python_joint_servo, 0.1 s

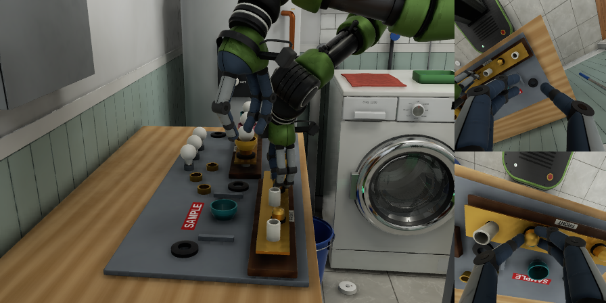R joints -49 13 56 -34 -89 -55, 382 36 78, 0 1 -100, -36 93 1, 15, tips 0 -16 145, 12 15 146, -12 17 146. L joints 1 -10 114 -32 -80 -127, 437 287 271, 0 0 -100, 57 82 0, 33, tips 0 25 145, 12 -25 147, -12 -25 147. Torso joints 840. Base. Camera 373 971 470, 12 -94 -33, -99 -13 -1
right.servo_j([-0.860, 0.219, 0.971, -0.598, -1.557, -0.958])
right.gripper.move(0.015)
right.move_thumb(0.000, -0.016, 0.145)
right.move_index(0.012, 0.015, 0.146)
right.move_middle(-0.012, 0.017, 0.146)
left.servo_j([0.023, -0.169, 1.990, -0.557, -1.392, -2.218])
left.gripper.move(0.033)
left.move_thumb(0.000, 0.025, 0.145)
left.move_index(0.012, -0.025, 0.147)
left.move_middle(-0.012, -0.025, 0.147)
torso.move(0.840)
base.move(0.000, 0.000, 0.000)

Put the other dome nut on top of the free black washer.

right.servo_j([-0.801, 0.344, 0.784, -0.350, -1.737, -0.507])
right.gripper.move(0.000)
right.move_thumb(0.000, -0.006, 0.141)
right.move_index(0.012, 0.008, 0.143)
right.move_middle(-0.012, 0.008, 0.144)
left.servo_j([0.024, -0.168, 1.989, -0.556, -1.392, -2.219])
left.move_thumb(0.000, 0.025, 0.146)
left.move_middle(-0.012, -0.024, 0.147)
